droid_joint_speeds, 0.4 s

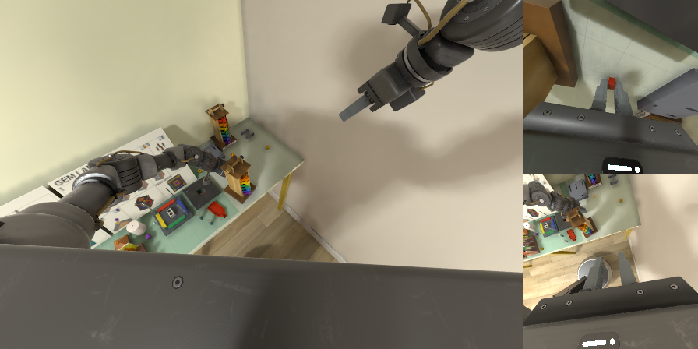R joints 128 42 -92 133 -71 16 148, 446 -175 552, 33 29 -90, 66 -75 0, 26. L joints 54 28 -89 62 -33 -15 75, 620 215 24, 36 -25 -90, 58 82 0, 14. Torso joints 917. Base. Camera 119 3 798, 53 3 -85, 5 -100 0

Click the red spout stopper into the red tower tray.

[-0.01, 0.00, 0.00, 0.00, 0.00, -0.01, 0.00, 0.77, 0.22, 0.30, -0.25, 0.59, -0.11, -0.20, -0.40, 1.00, 0.003, 0.000, 0.000, 0.000]
